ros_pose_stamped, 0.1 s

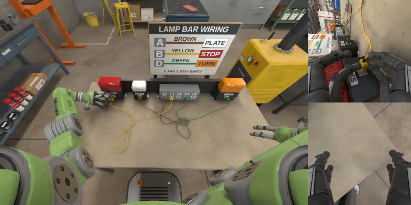R 283 -538 952, 24 -24 -94, -62 -79 5, 126, tips 18 -74 147, 18 74 147, -18 74 147, -18 -74 147. L 564 278 878, 14 -92 -38, -11 36 -93, 32, tips 18 24 131, 18 -24 130, -18 -2 141, -18 23 149. Base. Head 0 54. Camera 105 0 1494, 58 0 -81, 0 -100 0
right_pose: {position: {x: 0.2825, y: -0.5379, z: 0.9519}, orientation: {x: 0.932, y: -0.318, z: 0.154, w: 0.077}}
right_gripper: {position: 0.1261}
right_thumb: {thumb_x: 0.0184, thumb_y: -0.0739, thumb_z: 0.1467}
right_index: {index_x: 0.0184, index_y: 0.0737, index_z: 0.1467}
right_middle: {middle_x: -0.0184, middle_y: 0.0737, middle_z: 0.1467}
right_ring: {ring_x: -0.0184, ring_y: -0.0737, ring_z: 0.1467}
left_pose: {position: {x: 0.5641, y: 0.2779, z: 0.8784}, orientation: {x: -0.084, y: 0.825, z: -0.558, w: 0.029}}
left_gripper: {position: 0.0318}
left_thumb: {thumb_x: 0.0184, thumb_y: 0.0240, thumb_z: 0.1307}
left_index: {index_x: 0.0184, index_y: -0.0239, index_z: 0.1302}
left_middle: {middle_x: -0.0184, middle_y: -0.0019, middle_z: 0.1411}
left_ring: {ring_x: -0.0184, ring_y: 0.0226, ring_z: 0.1486}
base: {forward: 0.0000, left: 0.0000, turn_left: 0.000}
head: {pan: 0.000, tilt: 0.948}

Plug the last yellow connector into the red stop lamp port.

right_pose: {position: {x: 0.2823, y: -0.5379, z: 0.9520}, orientation: {x: 0.932, y: -0.318, z: 0.154, w: 0.076}}
right_ring: {ring_x: -0.0184, ring_y: -0.0736, ring_z: 0.1467}
left_pose: {position: {x: 0.5684, y: 0.2770, z: 0.8789}, orientation: {x: -0.084, y: 0.825, z: -0.558, w: 0.029}}
left_gripper: {position: 0.0316}
left_thumb: {thumb_x: 0.0184, thumb_y: 0.0239, thumb_z: 0.1307}
left_index: {index_x: 0.0184, index_y: -0.0232, index_z: 0.1303}
left_middle: {middle_x: -0.0184, middle_y: 0.0097, middle_z: 0.1344}
left_ring: {ring_x: -0.0184, ring_y: 0.0086, ring_z: 0.1449}
base: {forward: 0.0002, left: 0.0002, turn_left: 0.000}
head: {pan: -0.001, tilt: 0.947}
